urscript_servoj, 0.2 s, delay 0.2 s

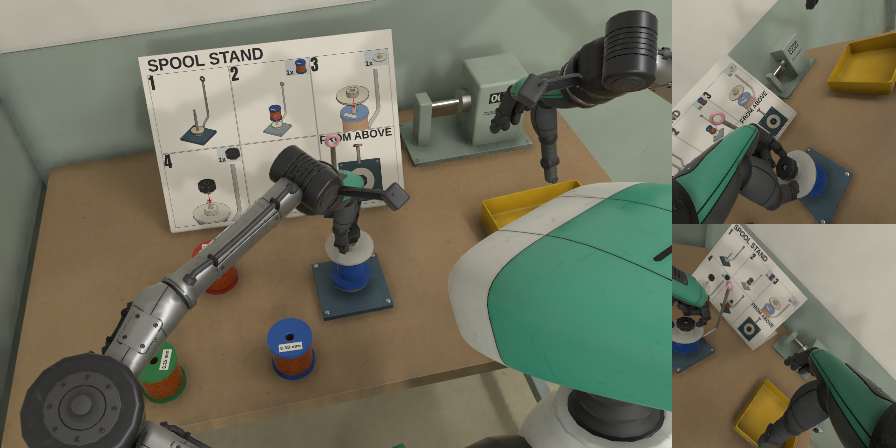R joints 113 48 -46 120 79 -116 61, 471 -160 251, 0 0 -100, 100 0 0, 96, tips 15 -12 123, 21 106 124, 4 106 125, -13 107 122, -28 104 102. L joints 140 50 -104 113 97 -57 27, 539 72 130, 0 -1 -100, -78 63 0, 22, tips 15 -21 124, 15 -73 126, 7 -44 74, -10 -40 66, -22 -39 60. Torso joints 105. Base. Camera -39 310 795, 65 -25 -72, -40 -91 -5
servoj([1.9694, 0.8329, -0.8092, 2.0916, 1.3741, -2.0165, 1.0682]) # right
rq_move(0) # right
set_thumb([0.015, -0.012, 0.123]) # right
set_index([0.021, 0.106, 0.124]) # right
set_middle([0.004, 0.106, 0.125]) # right
set_ring([-0.013, 0.107, 0.122]) # right
set_little([-0.028, 0.104, 0.102]) # right
servoj([2.4448, 0.8644, -1.8155, 1.9724, 1.6889, -1.0028, 0.4647]) # left
rq_move(196) # left
set_thumb([0.015, -0.021, 0.124]) # left
set_index([0.015, -0.073, 0.126]) # left
set_middle([0.007, -0.044, 0.074]) # left
set_ring([-0.010, -0.040, 0.066]) # left
set_little([-0.022, -0.039, 0.060]) # left
set_torso([0.105])
set_base([0.000, 0.000, 0.0000])

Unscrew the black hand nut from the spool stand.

servoj([2.2931, 0.8683, -1.6851, 1.8330, 1.9660, -1.0374, -0.1567]) # left
set_middle([0.007, -0.044, 0.075]) # left
set_ring([-0.010, -0.040, 0.065]) # left
set_little([-0.021, -0.039, 0.060]) # left
